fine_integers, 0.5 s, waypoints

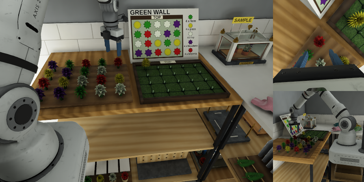R 615 -199 116, 1 -1 -100, -68 -74 0, 68. Base. Camera -199 -246 499, 78 -7 -62, -8 -100 2
61479,-19909,11580,29211,-11394,126,6775,0,0,0

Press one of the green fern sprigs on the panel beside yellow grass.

62488,-13600,9822,29249,-11403,112,6775,-1,0,1
